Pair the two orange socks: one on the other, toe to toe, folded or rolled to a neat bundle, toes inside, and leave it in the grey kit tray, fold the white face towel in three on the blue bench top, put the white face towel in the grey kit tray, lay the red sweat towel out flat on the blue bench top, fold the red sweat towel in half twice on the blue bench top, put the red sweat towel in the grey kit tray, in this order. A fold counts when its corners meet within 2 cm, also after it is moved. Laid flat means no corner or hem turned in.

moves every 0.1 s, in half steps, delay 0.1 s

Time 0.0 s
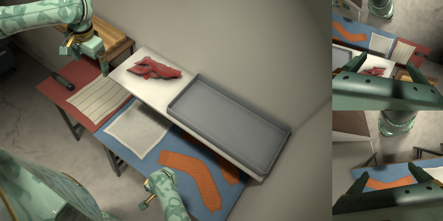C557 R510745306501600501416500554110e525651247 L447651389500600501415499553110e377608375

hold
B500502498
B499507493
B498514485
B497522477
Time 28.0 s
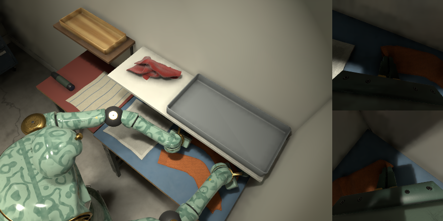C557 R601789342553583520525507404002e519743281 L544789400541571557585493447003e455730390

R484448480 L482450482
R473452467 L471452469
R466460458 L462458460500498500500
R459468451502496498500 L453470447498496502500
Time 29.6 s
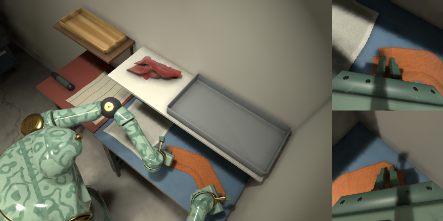C557 R581784316559577526533507406012e514744239 L520786372536577553588491453013e453717391

R498500500500500500503
R498498498 L498498502
R500498496500500500520 L496498504500500500516
R503496492 L491496505
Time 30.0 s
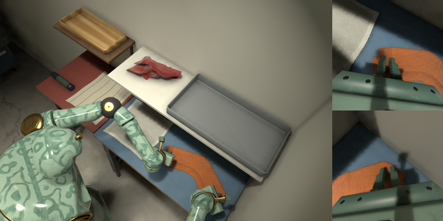C557 R581784316558577526533507406035e514744238 L520785372536577553588491453020e453717391

R503496490500500500511 L487494507500500500516
R501496490 L481488510
R501496490 L474482515
R501496494 L468474519
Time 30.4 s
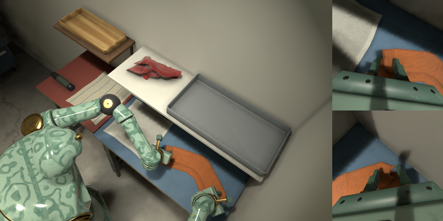C557 R582783314558577526533507406046e514744237 L516783374536577553588491453036e451714395

R500496498 L466472518
L472476515
L481484510
L492492503
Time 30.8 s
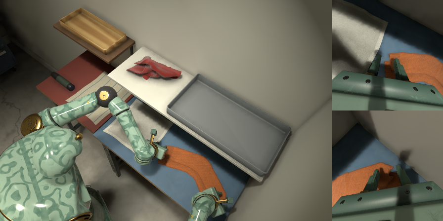C557 R582783314558577526533507406046e514744237 L510778378536577553588491453036e448709401

L498496500
hold
hold
R505498511500492500497 L510506503500494500500
R512498521498486500500 L521516506502488500500
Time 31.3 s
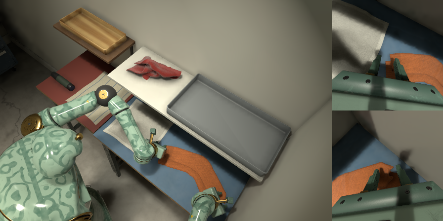C557 R582783314558577526533507406045e514744237 L511778378536577553588491454036e449710400

R519502530498480502497 L535528508502480502500
R520508534498474502500 L539534508502478500500
R515520528498480502500 L530540505502484500500
R508528517498490502500 L516542504502490500500
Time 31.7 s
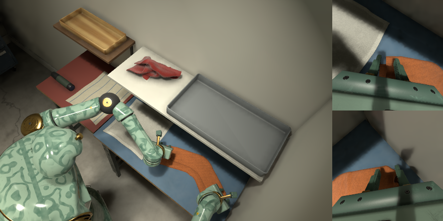C557 R586785321552578534548506412040e516745244 L518785380527577558594493466036e453718392

R501526506500496500500 L506532503
R500516500 L500518500
R498506498
hold
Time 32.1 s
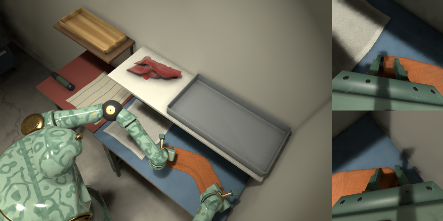C557 R587789322551578535550506414040e516747245 L520790380525576560595493469035e454721390

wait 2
R500502500
R502504502500500500490 L500506498498500500483
R497506510500500500490 L506506497
R492506517500500500490 L515506494498500500464
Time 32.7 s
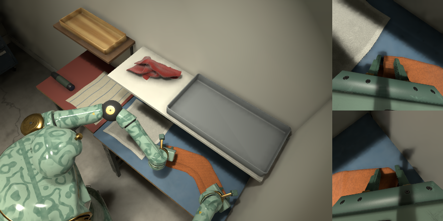C557 R587790323552578535550505414030e516747245 L520790380525576560595493470037e454722390

R490506519500500502490 L519506492
R492506519500500502490 L521506492
R495506513500500502490 L513504495
R497506506500500502494 L502506498
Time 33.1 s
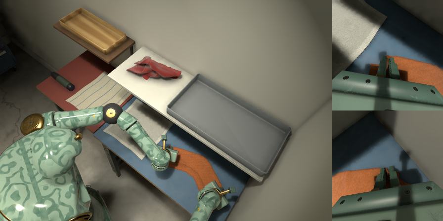C557 R585790326552578535550505414011e517747247 L523790379525576560595493469003e455723386

R500506502500500502495
hold
hold
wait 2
R500496500 L498494500
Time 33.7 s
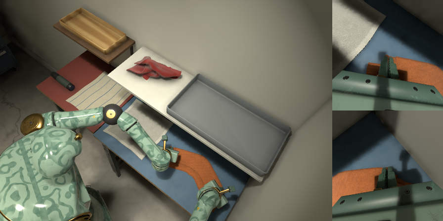C557 R585790326551578535550506414004e517747247 L523790379526576560595492469003e455723386

R498484498498500500500 L498482500500500504500
R495470491 L494472497
R488462485 L487466491500502502500
R482468478500500502500 L477472485
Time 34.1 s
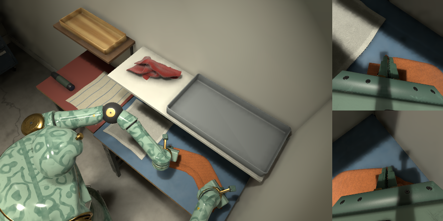C557 R584785324552578535550505414004e516745245 L522785378525577559595494469003e455719387

R479480474 L472482481
R480496476 L474496481
R486506480 L479506488
R493510491 L490512495
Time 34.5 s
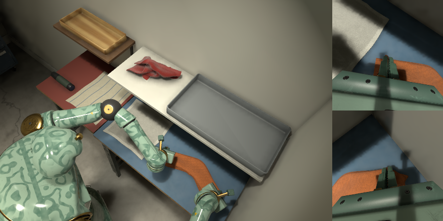C557 R580783319551579534550505414004e515744239 L517784374525577559595494468003e454716388

R498510500500500500508 L498510500500500500510
L500504500500500500509
R500502500
L498500500
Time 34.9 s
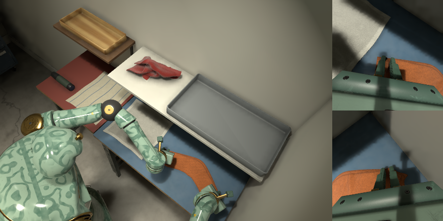C557 R580785319551579534550505414012e515744239 L517785374525577559595494469012e454717388

hold
R500498498 L496500502
R503496494500500500518 L494498501500500500515
R505494488 L490494503
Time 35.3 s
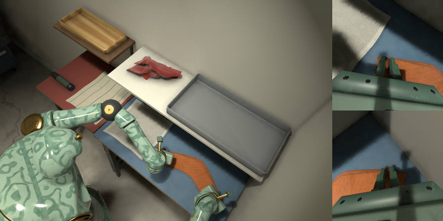C557 R581784319551579534550505414028e514744239 L516785374525577559595494468027e454717388

R506492483500500500512 L483492506500500500509
R500488478 L479486508
R495486475500502498500 L475478505
R485486472500508498500 L471472505
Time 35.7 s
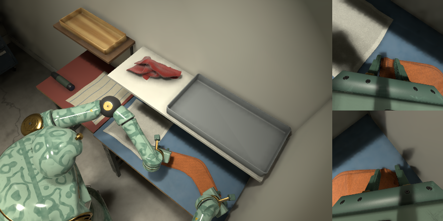C557 R581782314551579534550505413040e513743235 L512782376525577559595494468036e452713392

R479490470502514498505 L468470503
R479496472504520498500 L466474500
R480502476504524496500 L468480499
R486504482502520498500 L478486500500498500500
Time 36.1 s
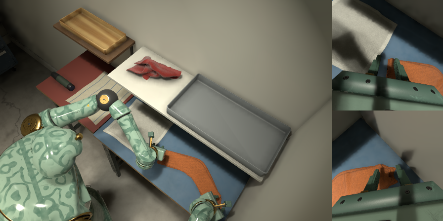C557 R577782308557577529537506408045e510742230 L506777376525577559595494468036e450708395

R489504489500512498500 L484490500
R495500493500506500500
R498498498500502500500 L496498500
hold
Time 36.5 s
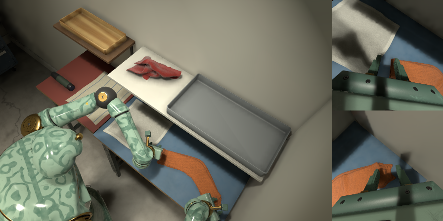C557 R576782307559576525532507405045e510742229 L503776376524577559595494469036e449706396

R498500500
R498500500
R498508504
R495518508500500500503
R495528508
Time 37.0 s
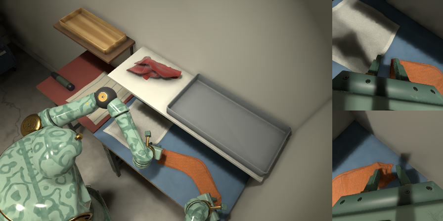C557 R575784308559577525532507405048e510743229 L503776376524577559595494469036e449706396

R495530508
R495522506
R496512502
R498504500
